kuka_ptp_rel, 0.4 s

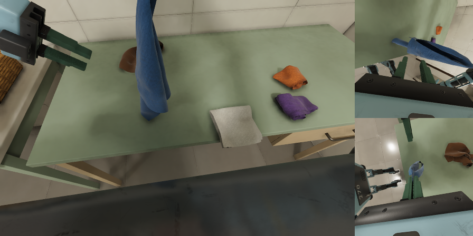R joints 150 22 -88 79 128 -88 -27, 494 -23 1214, 0 39 -92, 100 1 1, 2. L joints 98 50 -47 103 114 -81 46, 503 163 1073, 1 -75 -66, -10 -66 74, 33. Torso joints 393. Base. Head -8 58. Camera 187 -10 1282, 52 -7 -85, -14 -99 0

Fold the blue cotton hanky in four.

R: PTP_REL {A1 0.91, A2 -1.50, A3 -0.13, A4 -1.95, A5 -0.10, A6 -2.14, A7 -0.19}
R: GRIP(0.0)
L: PTP_REL {A1 -3.01, A2 1.37, A3 4.00, A4 -0.54, A5 1.72, A6 -0.40, A7 -15.57}
